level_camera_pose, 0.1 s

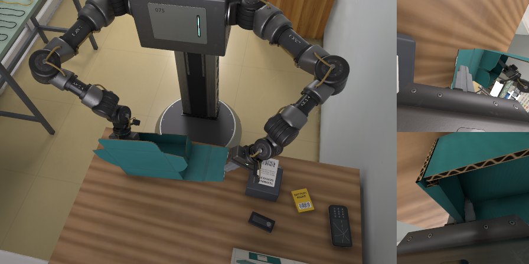R -340 1211 617, 6 86 -50, 96 -19 -20, 9. L 55 1117 528, -60 80 4, -78 -60 17, 0. Base. Camera 1239, -4 85 52, 100 5 0
R415803404506586450596481480009 L514779382440580504422440517000 B500500500

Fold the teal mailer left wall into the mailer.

R415804404511584447595475480007 L516789381438579506423438516000
